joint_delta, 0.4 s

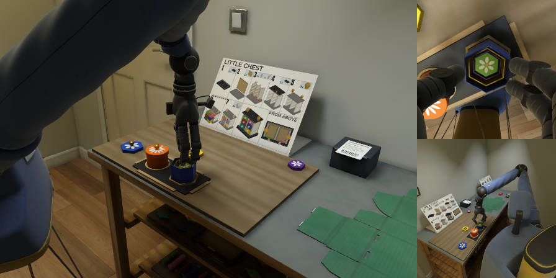R joints 134 28 -114 130 -63 29 -76, 550 -65 105, 0 1 -100, -6 -100 -1, 52, tips 0 -38 177, 15 37 178, -15 37 178. Torso joints 429. Base. Camera 300 -876 545, 33 84 -42, 93 -36 2

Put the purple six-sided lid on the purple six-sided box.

R488494470432489497469504t500499500i500502500m500502500 T502 B500500500
